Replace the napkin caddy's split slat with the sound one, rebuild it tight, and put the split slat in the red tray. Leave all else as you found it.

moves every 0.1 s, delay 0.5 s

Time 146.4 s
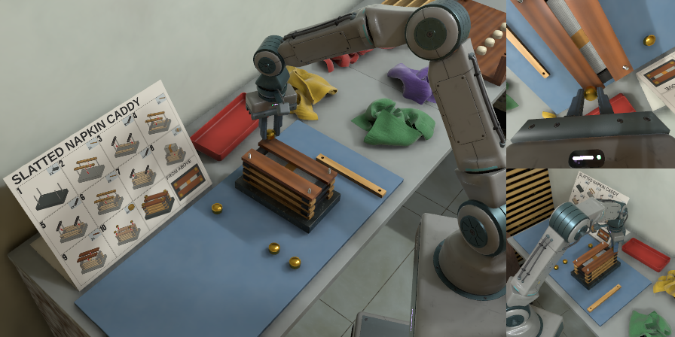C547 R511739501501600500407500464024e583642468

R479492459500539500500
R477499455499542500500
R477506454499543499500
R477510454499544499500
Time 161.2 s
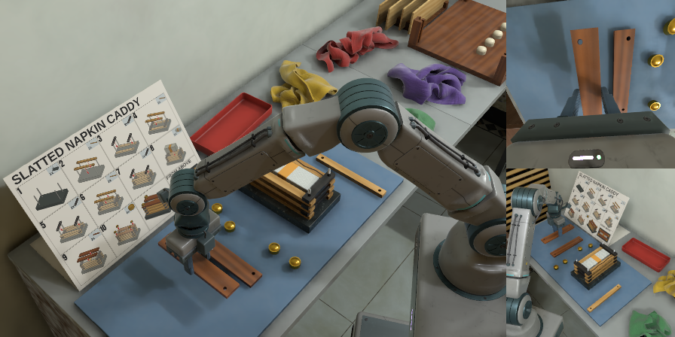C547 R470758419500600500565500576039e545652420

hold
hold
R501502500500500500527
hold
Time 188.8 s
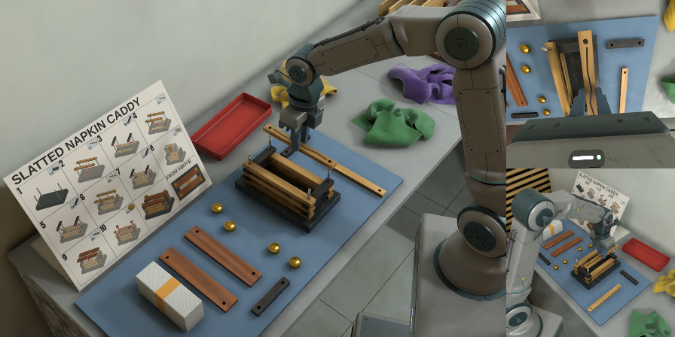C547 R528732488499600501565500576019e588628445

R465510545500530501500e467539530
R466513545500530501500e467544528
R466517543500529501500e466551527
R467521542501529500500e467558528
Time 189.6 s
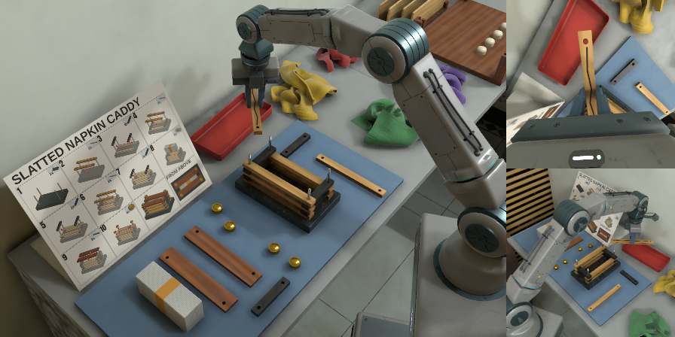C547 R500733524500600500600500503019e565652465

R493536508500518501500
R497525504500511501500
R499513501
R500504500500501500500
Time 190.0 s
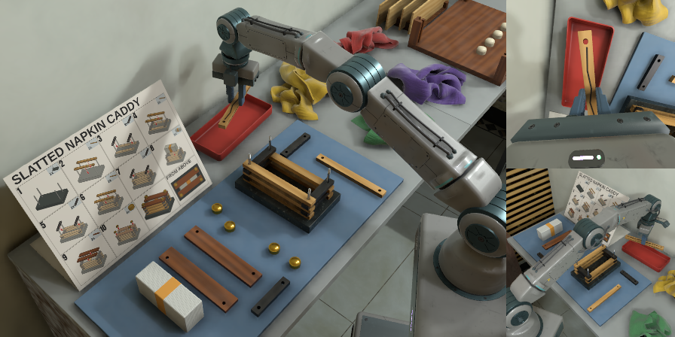C547 R489745539500600500592500461019e552679476

hold
hold
R501512499
R501524499
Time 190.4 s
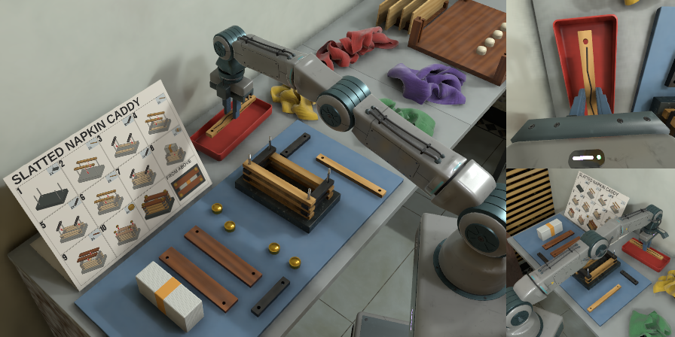C547 R486759542499600500581501442019e549697480

R500527500
R499520500
R500511500
hold
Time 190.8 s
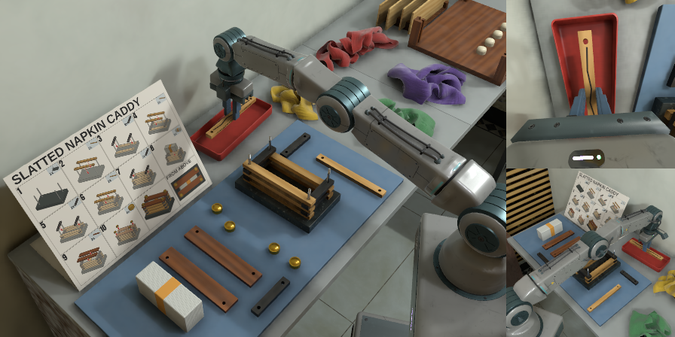C547 R486760543499600500581501441019e549697480

R500501500500500500500
hold
R500501500500500500517
hold
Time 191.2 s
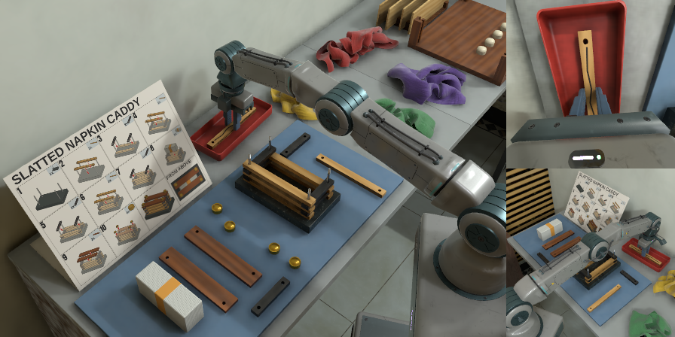C547 R486770542499600500581501442019e548700480

hold
hold
R500497500
R500487500
R501473500
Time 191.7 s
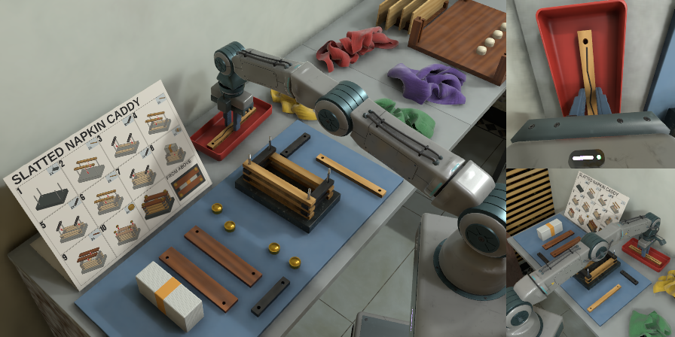C547 R486770542499600500581501441036e548700480

R504461497500496500500
R510457494499491499500
R518469489499487499500
R525485485500485500500
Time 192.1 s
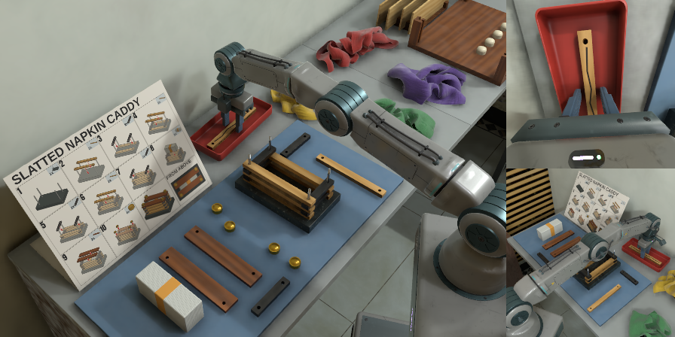C547 R486770542499600500581501441036e548700480

R530493481500484500500
R536495477500481500500
R543498473500478499500
R548500471500476499500
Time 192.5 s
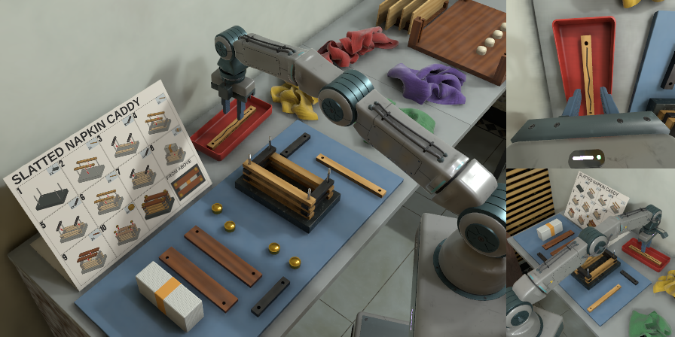C547 R489753541500600500586500449036e551684478

R548501470500475499500
R548502470500475500500
R548501470500475500500
R549502470500475499500
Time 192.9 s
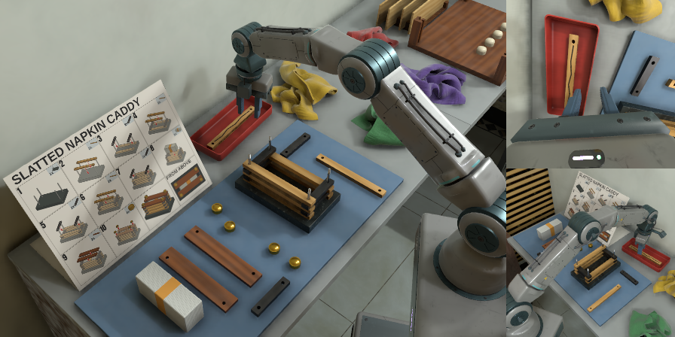C547 R500751534499600500595500469036e558666473

R548503470500475499500
R548504471500475499500e533478488
R548505471499475499500
R548507472499476499500
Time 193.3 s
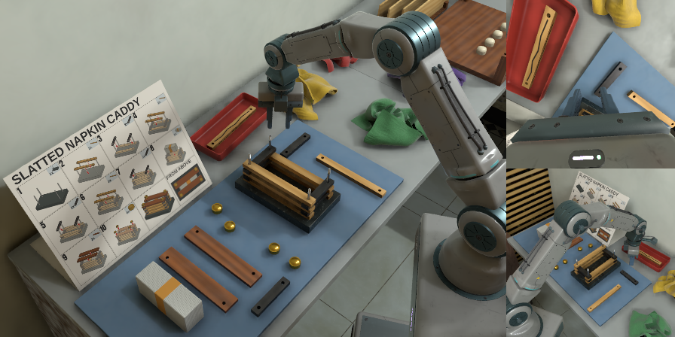C547 R520751521499600500600501504036e572647466

R546510472500476500500
R538514476500478500500
R528517482500482499500
R516516491500489499500
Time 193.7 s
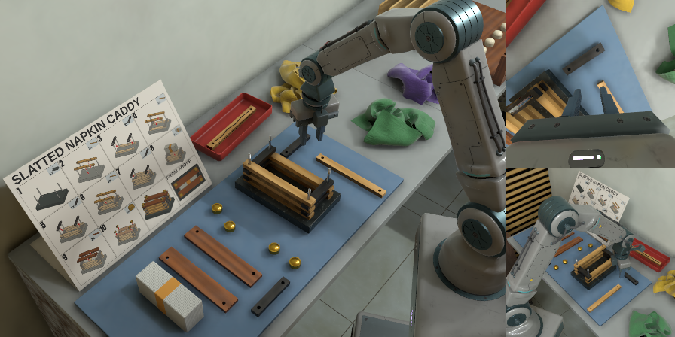C547 R541753508500600501591500540036e586636460

R506512497
R501507500
R500503500
hold
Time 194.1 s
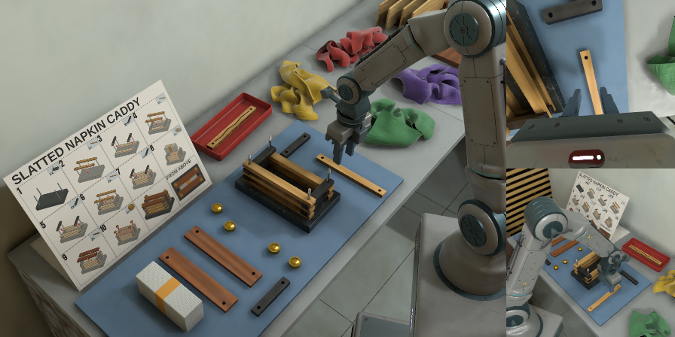C547 R561758496500600500570500572036e597630455

hold
hold
R500507500
R500514499
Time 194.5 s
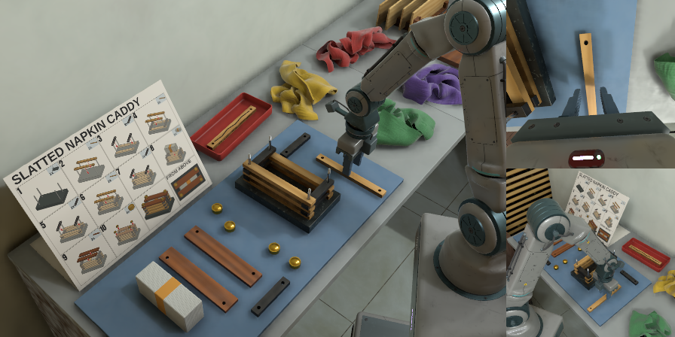C547 R564762494500600500565500576036e596631457

R500516499
R500513499
R500507500
hold
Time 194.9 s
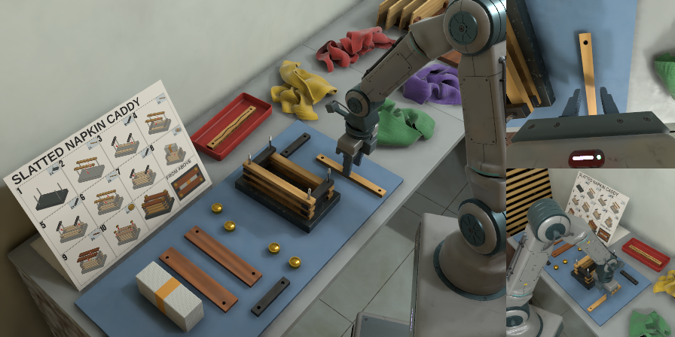C547 R564762494500600500565500576036e596631457

hold
hold
R500500500500500500464
hold
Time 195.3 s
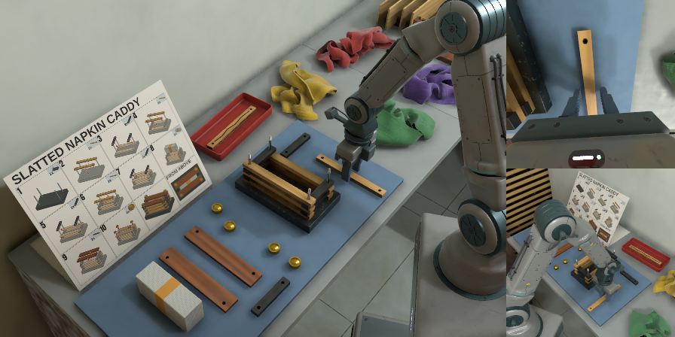C547 R564768494500600500565500576036e593634461

hold
hold
R500493500
R500481500
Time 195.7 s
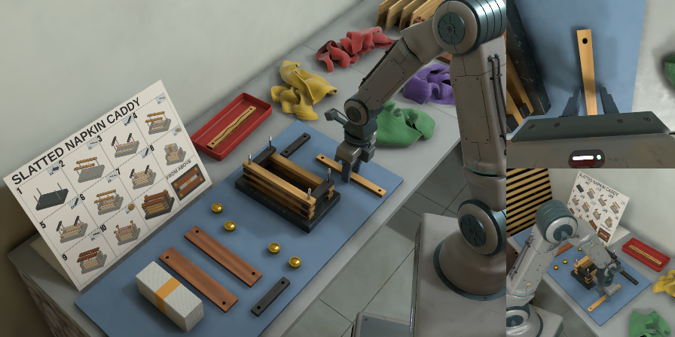C547 R564769494500600500565500576019e593634461

R497467499
R493456498
R486451496500499500500
R477451493
R467457490499499500500
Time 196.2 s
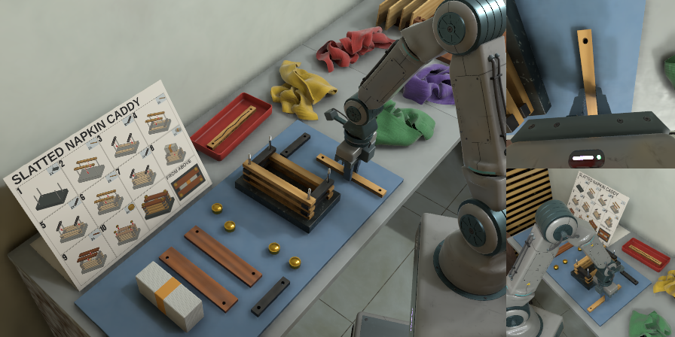C547 R564767494500600500565500576019e595632459

R458466488
R452477487
R448486486500499500500
R451494486
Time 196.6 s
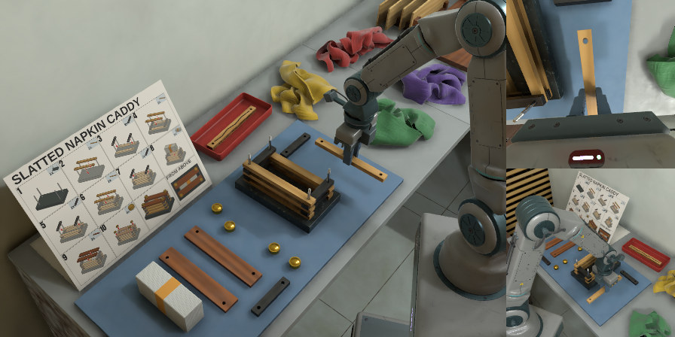C547 R561751493500600501565499576019e599627449

R458499487e482509511
R471503491
R486506496
R495506499
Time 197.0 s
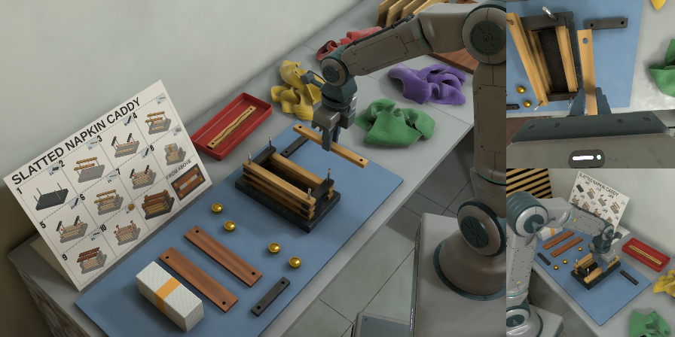C547 R544736489500600500564500577019e597625443

R500504500
hold
hold
R500500500
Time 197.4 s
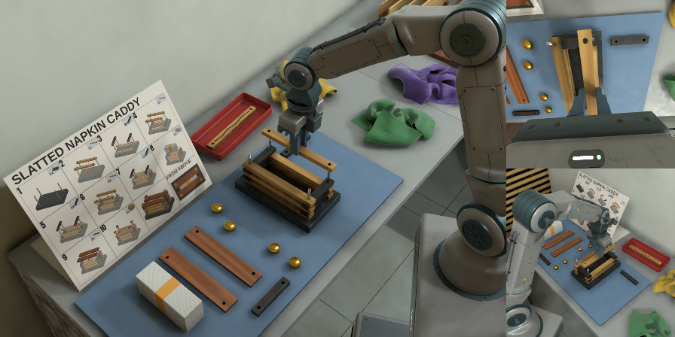C547 R527735484501600500563499577019e590629446

hold
hold
hold
R506501506
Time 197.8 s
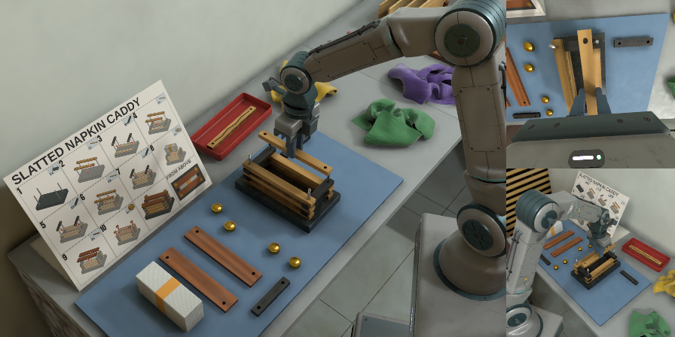C547 R525736483500600500563500577019e589629447

R510502512
R509502510
R504503505
R501503501
R500503501
R500503500
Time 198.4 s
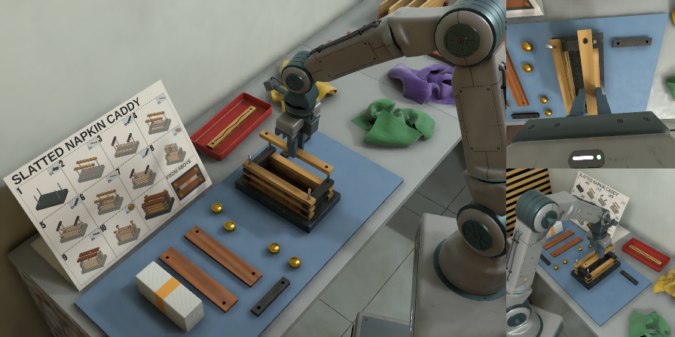C547 R527737485500600500563499577019e589629447

R500504500
hold
hold
hold
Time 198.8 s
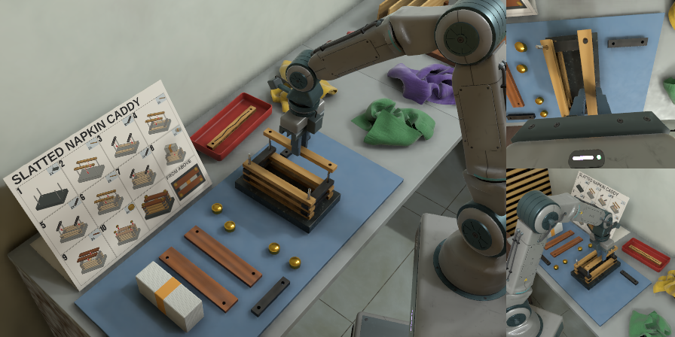C547 R529738487500600500563500577019e589630449

R500506500
R500514500
R500520500
R500521500
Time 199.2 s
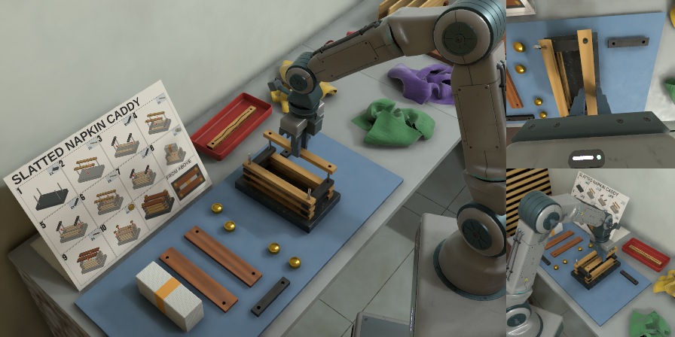C547 R529739487500600500563500577019e589630449

R499521500
R499515500499500500500
R500506500
hold
hold
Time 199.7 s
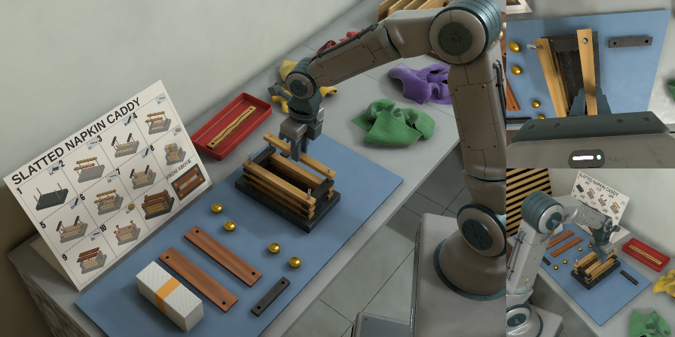C547 R529745487499600501563500577019e586632452

hold
R500501500501500501517
hold
hold
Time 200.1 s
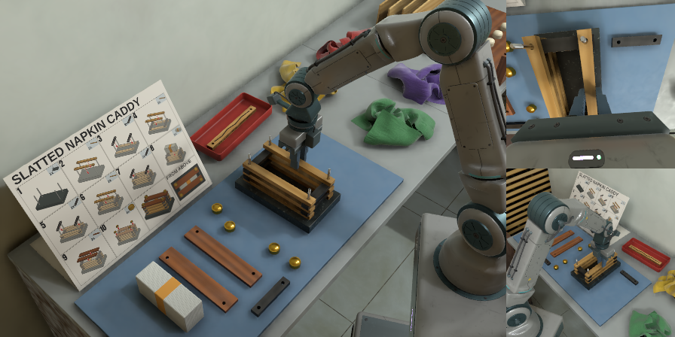C547 R529750487501600499563500577019e585633454

hold
R500498500500500500500
R500488500
R500475500
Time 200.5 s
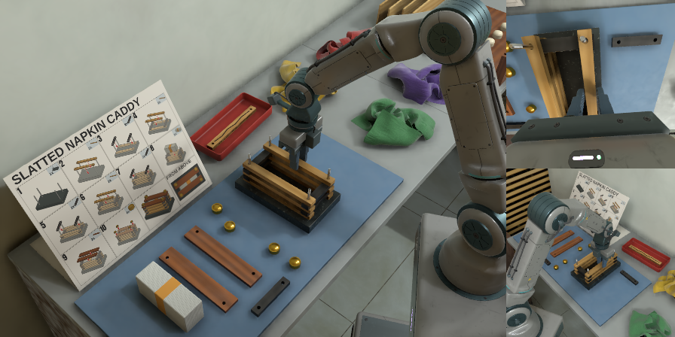C547 R529750487500600499563500577036e585633454

R500462499500498500500
R499457494500494500500
R495464478500487500500
R491477462500480500500
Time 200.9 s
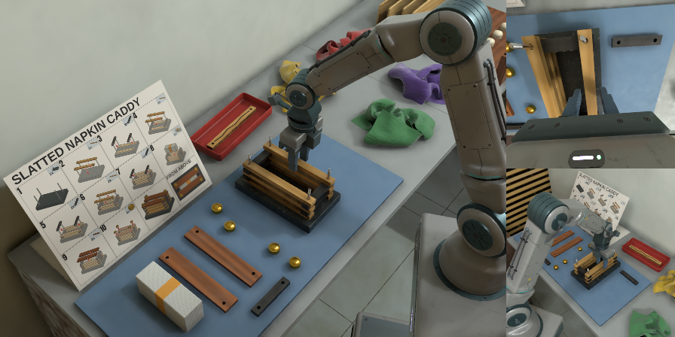C547 R529749487500600500563500578036e586633453

R488490451500477499500
R488498448500476499500
R488502448500476500500
R489503448500476500500
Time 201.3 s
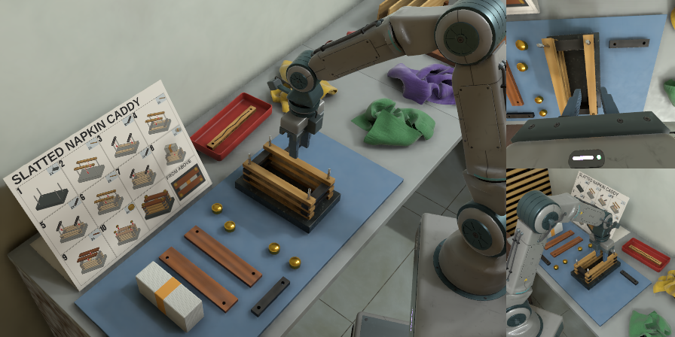C547 R528736486500600500560500580036e590629447

R488504448500476500500
R488506448499477500500
R488508448499477500500
R489510449500476500500e488503499
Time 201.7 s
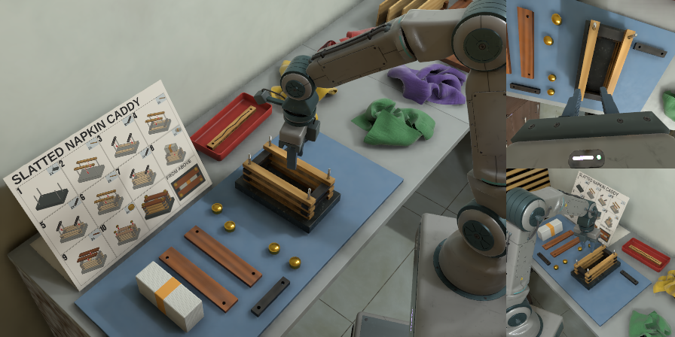C547 R523730465500600500528500596036e592625437

R489514450500476501500
R489517451499477501500
R490522453499477500500
R490527456500477500500
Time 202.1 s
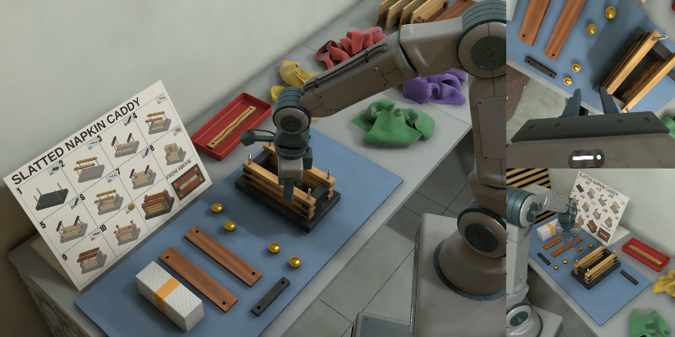C547 R518732443500600500494500600036e589625433

R492535464500477500500
R493539471500478500500
R496538482499481500500
R498532491499485501500
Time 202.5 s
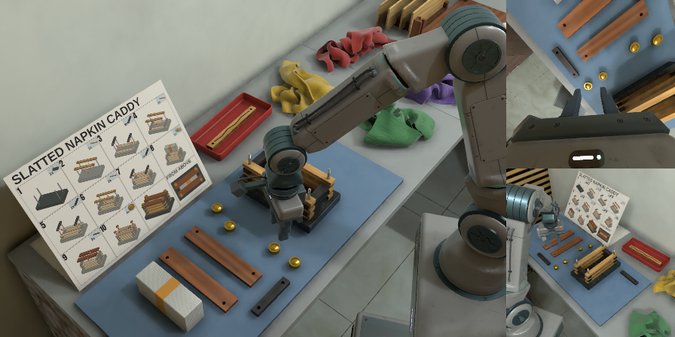C547 R514737425500600500464500593036e584627434

R500521497500491501500
R501512500
R501505500
R500502501
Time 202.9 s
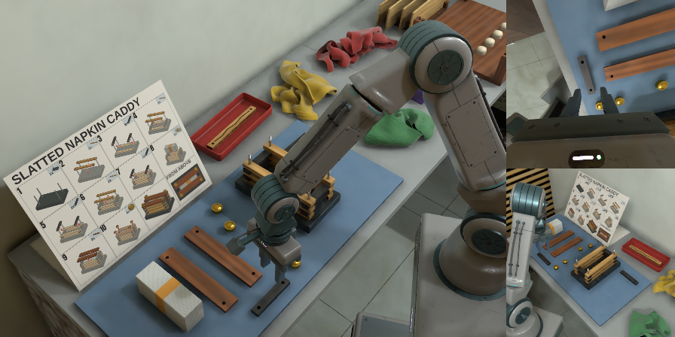C547 R510752409501600500435500576036e569634434

hold
R500500500
hold
hold
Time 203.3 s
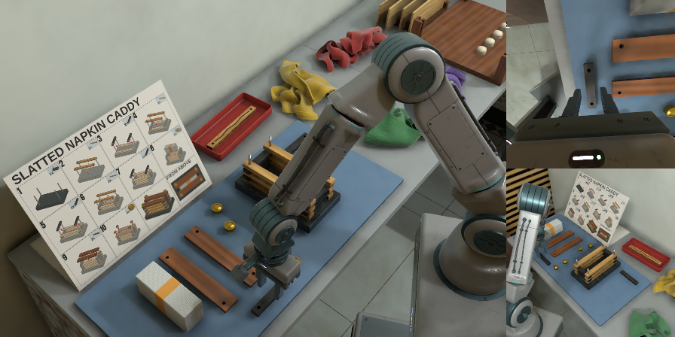C547 R509762407500600500424500565036e562639435

R500507500
R500515500
R500517500
R500513500
R500507500e495505504
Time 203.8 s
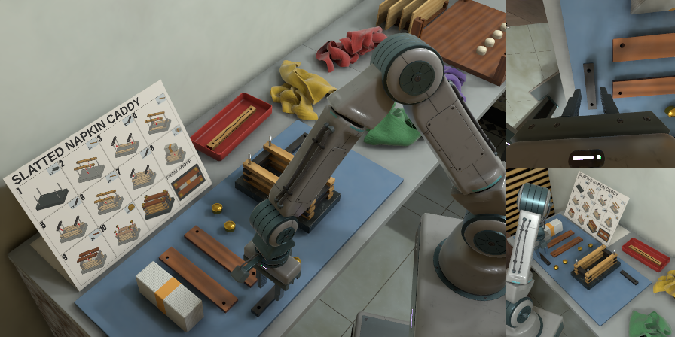C547 R509762407500600500424500565036e562639435

Re498502504
hold
hold
R500499500500500500464
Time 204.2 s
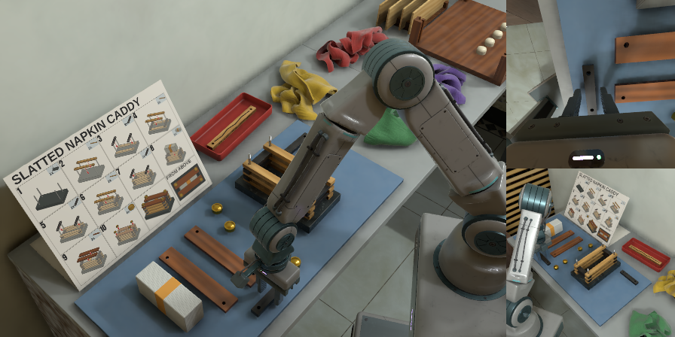C547 R509767407500600500424500565036e559641434

hold
hold
hold
R500498500
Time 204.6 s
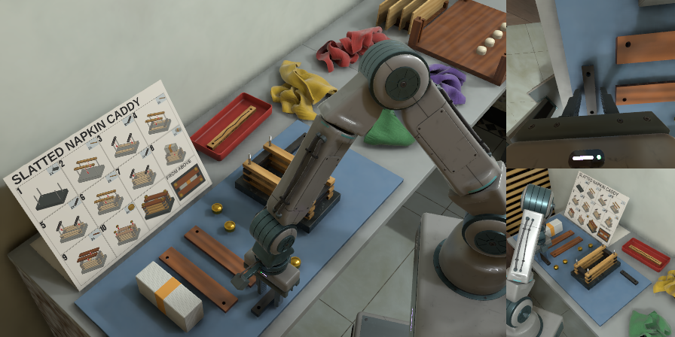C547 R509769407500600500424500565036e557643435

R501488500
R501475502
R503462507
R505454514
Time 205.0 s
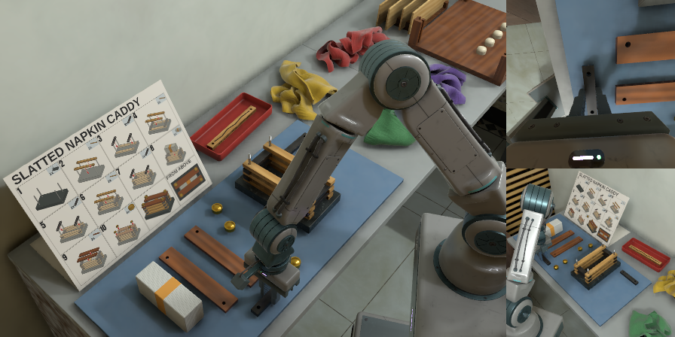C547 R509768407500600500424500565019e557642435

R510454524500499500500
R514459533
R517467542
R519474546
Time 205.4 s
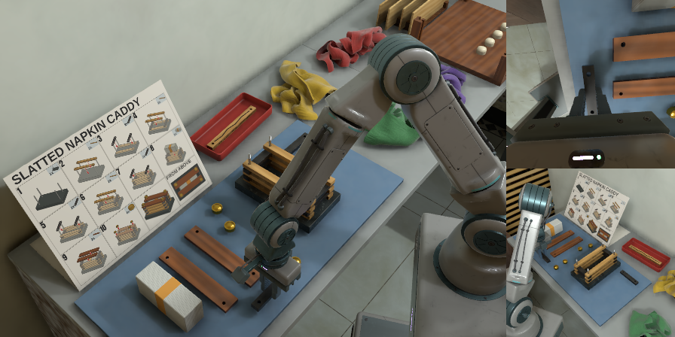C547 R510761407500600500424500565019e561640435

R521481549500499500500
R521486551
R522490552
R522493553501499499500
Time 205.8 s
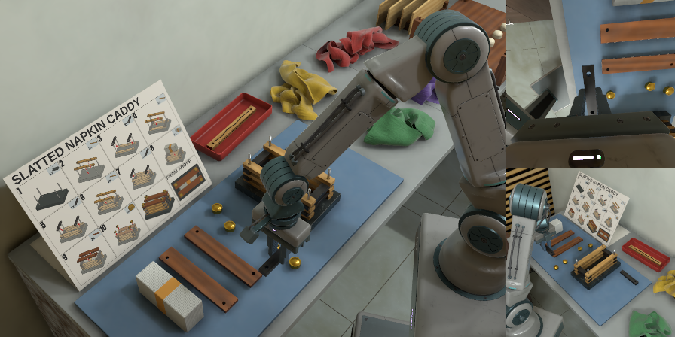C547 R514743418499600500424500565019e578630437

R522496553
R521499551
R518501544
R515503535
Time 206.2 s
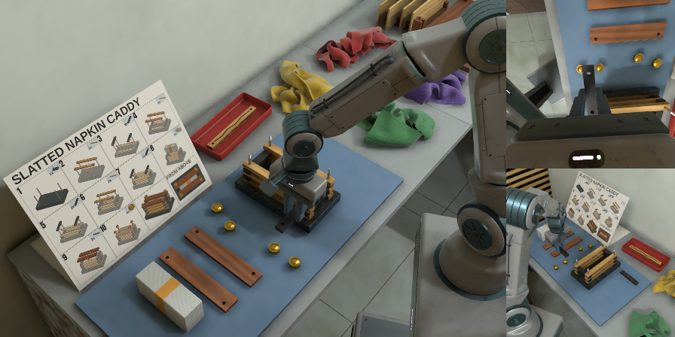C547 R524735439499600499423500564019e593625437

R509505521
R503506508
R500505501
R500502500
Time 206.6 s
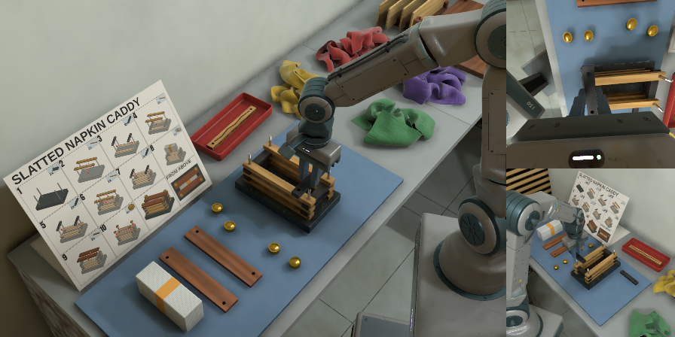C547 R534734462500600499423501564019e600624439

hold
R500500500
hold
hold
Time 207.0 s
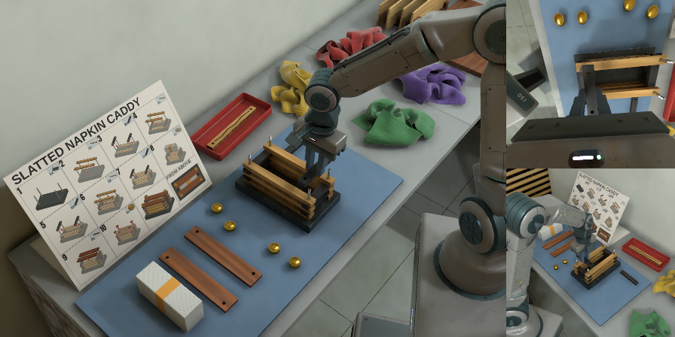C547 R536736468500600500423500564019e601624442

hold
R505501495500499500500
R509502491
R508502492
R503503496
R501503499
R500503500
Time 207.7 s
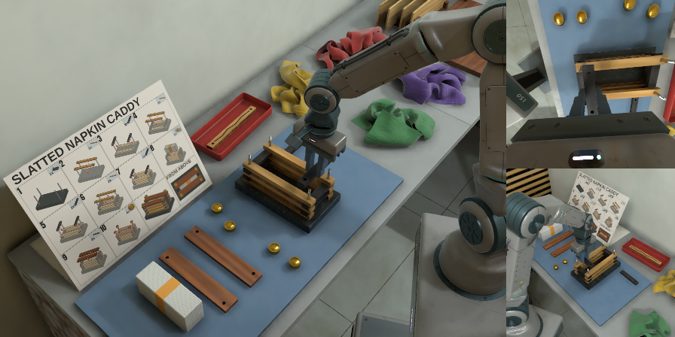C547 R536736468500600500423500564019e600624442

R500503500
R500504500
R500503500
hold
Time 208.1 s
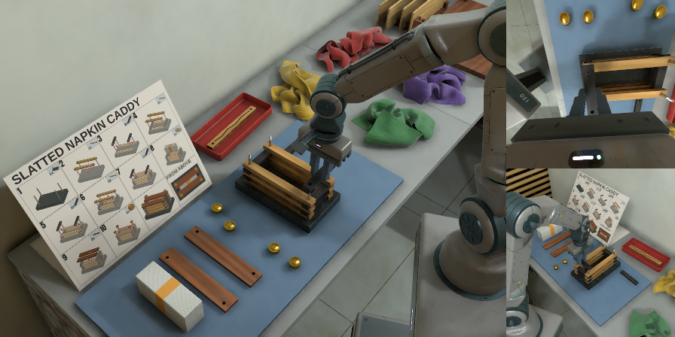C547 R539738465500600500422500563019e601624440

R500500500
hold
R500501500
R500509500
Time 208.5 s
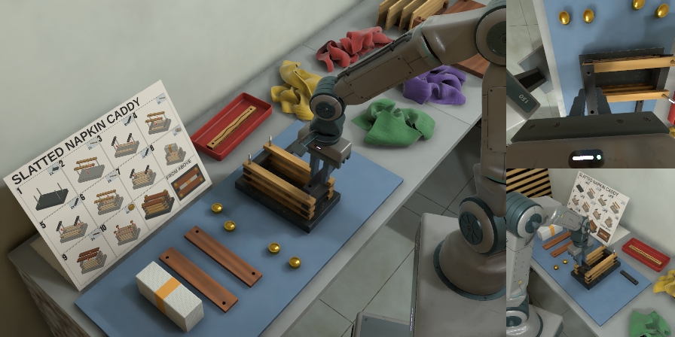C547 R539739465500600500422500563019e601624440

R500517500e495506514
R500518500e495506515
R500515500
R500509500
hold
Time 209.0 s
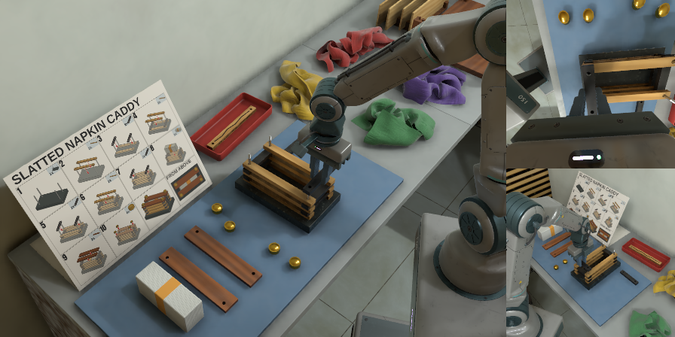C547 R539741465500600500422500563019e600624442

R500501500
hold
R500501500500500500517
hold
